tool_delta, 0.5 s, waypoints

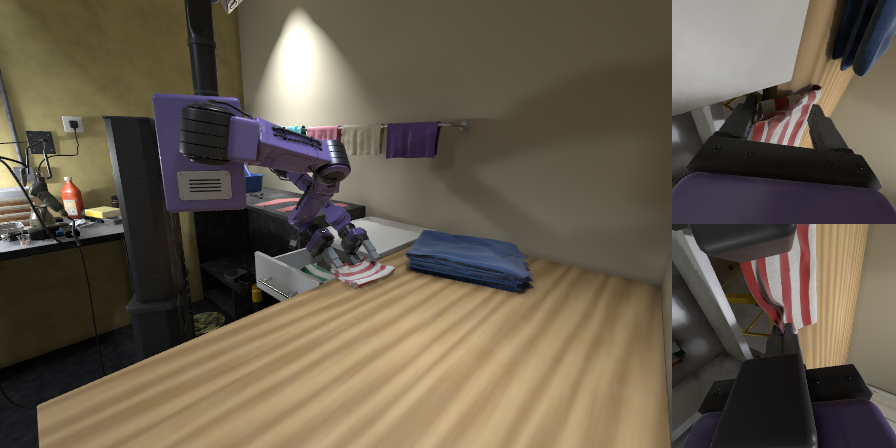R 5 383 910, 59 62 -52, 44 -79 -44, 5. L 116 400 977, 51 61 -60, 43 -79 -44, 72. Base. Camera 1230, 0 26 97, 100 -1 0

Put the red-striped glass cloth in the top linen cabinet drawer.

R500500500500500500495 L499529478 B500500500
